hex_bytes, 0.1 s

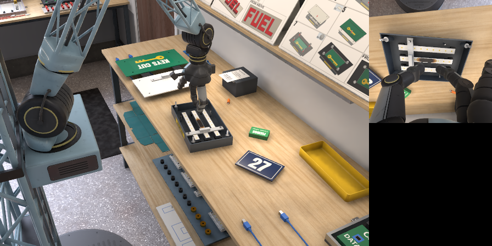R 35 763 1213, 0 100 1, -30 -1 95, 27, tips 0 -26 175, 30 124 157, 0 23 178, -30 125 157. Camera 869, -1 57 82, 100 2 0

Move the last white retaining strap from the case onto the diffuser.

7E970E81F8027FF813D34800800800800800800800800800800800800
